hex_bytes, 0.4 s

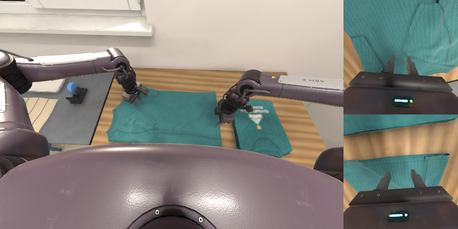R 258 588 258, 0 100 1, -6 1 -100, 57. L -202 583 364, 0 100 0, -47 0 -88, 31. Base. Camera 664, 0 90 44, 100 0 0

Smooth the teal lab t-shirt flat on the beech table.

7D0A4F80E8058018179BD74770E74B8107FB69DA65800800800
